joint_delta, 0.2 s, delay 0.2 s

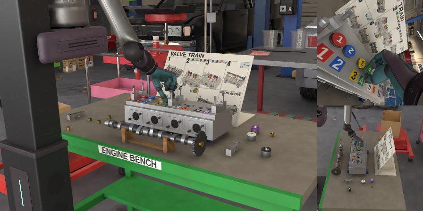R joints -29 76 -30 119 10 -39 10, 462 -96 126, 0 -43 -90, 100 -1 0, 15, tips 15 26 124, 15 67 125, 6 45 63, -10 42 56, -22 42 51. Torso joints 916. Base. Camera -714 -904 499, 78 57 -27, 58 -81 -3

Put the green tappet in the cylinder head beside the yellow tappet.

R499497500502500501500499t500499500i500501500m500500500r500499500l500500500 B500500500
